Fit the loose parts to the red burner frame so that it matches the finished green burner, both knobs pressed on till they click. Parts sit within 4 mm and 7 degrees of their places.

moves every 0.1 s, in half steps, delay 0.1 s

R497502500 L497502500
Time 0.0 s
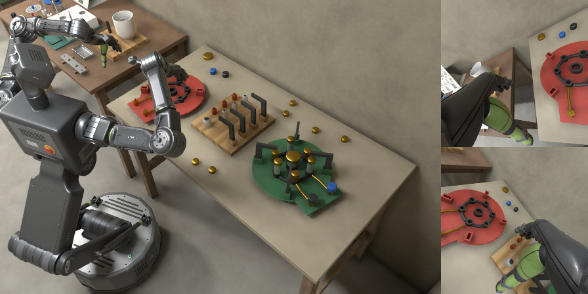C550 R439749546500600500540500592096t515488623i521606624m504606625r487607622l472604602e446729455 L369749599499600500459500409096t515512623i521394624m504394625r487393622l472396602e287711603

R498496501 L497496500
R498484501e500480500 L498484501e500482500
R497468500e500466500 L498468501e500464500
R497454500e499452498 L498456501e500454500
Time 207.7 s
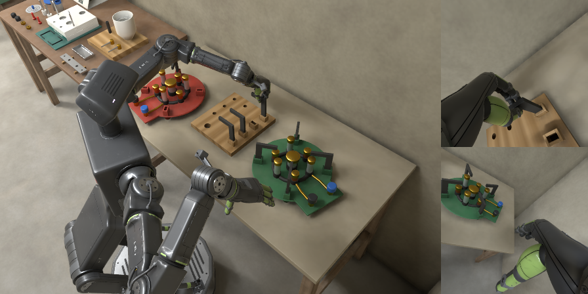C550 R506732397500600500592500540096t515488623i521606624m504606625r487607622l472604602e447715327 L529781556500600500426500433005t515463624i524444625m506443625r490458556l478458551e439718565

L497464500e496476498
L497464500
L500466500
L498474501
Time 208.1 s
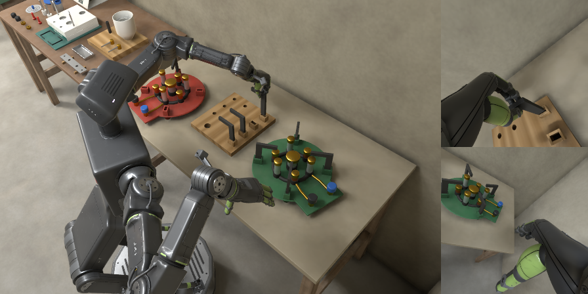C550 R506732397500600500592500540096t515488623i521606624m504606625r487607622l472604602e447715327 L529774556500600500426500433005t515463624i524444625m506443625r490458556l478458551e438714564

L498486501
L497496500
hold
hold
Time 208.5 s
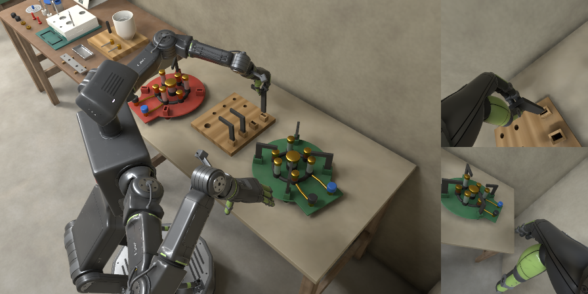C550 R506732397500600500592500540096t515488623i521606624m504606625r487607622l472604602e447715327 L529771556500600500426500433005t515463624i524444625m506443625r490458556l478458551e437712564

L492484503500498500500
L486468508500496500500
L470462516500492500500
L454468525500486500500
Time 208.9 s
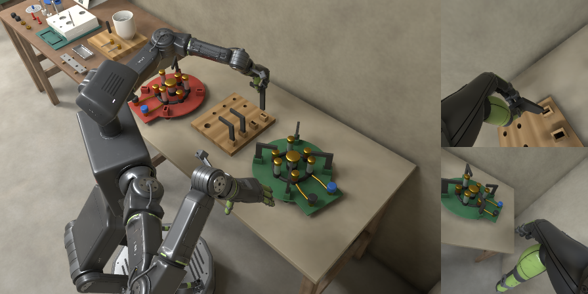C550 R506732397500600500592500540096t515488623i521606624m504606625r487607622l472604602e447715327 L527767557500600500427500432005t515463624i524444625m506443625r490458556l478458551e436711565

L437476535500482500500e452482526
L425484543500480500500e440482530
L413490550498478501500e431490534
L407494551498476501500e424496534
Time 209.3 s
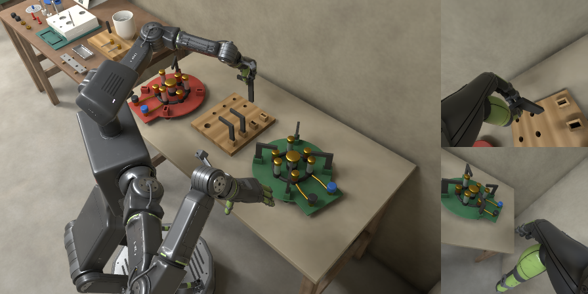C550 R506732397500600500592500540096t515488623i521606624m504606625r487607622l472604602e447715327 L513762566500600500437500422005t515463624i524444625m506443625r490458556l478458551e426707570

L405496553500476500500
L403500554500476500500
L403500554500474503500
L404498555500474503500
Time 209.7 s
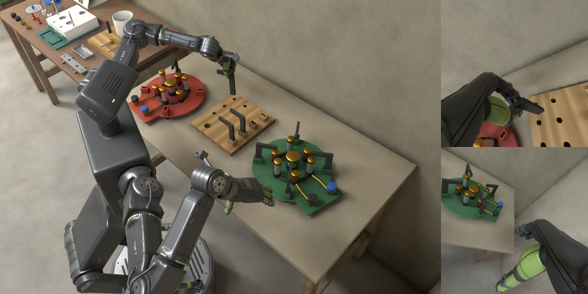C550 R505732397500600500592500540096t515488623i521606624m504606625r487607622l472604602e447715327 L493761578501600500452500412005t515463624i524444625m506443625r490458556l478458551e409708578

L406500554500476500500e417514515
L405502553500476500500e416516510
L408504550500476503500
L414508548500478503500
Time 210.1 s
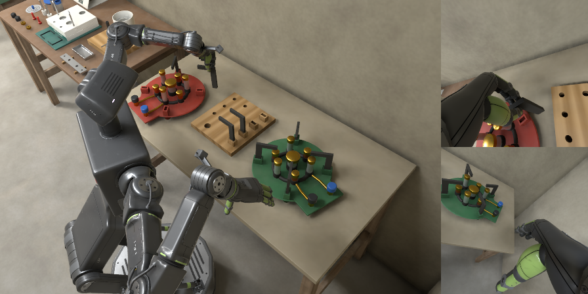C550 R505732397500600500592500540096t515488623i521606624m504606625r487607622l472604602e447715327 L473761590501600500469500405005t515463624i524444625m506443625r490458556l478458551e391712582

L428514541500480500500
L444518532500482500500
L463528521501486502500
L476536512501490502500
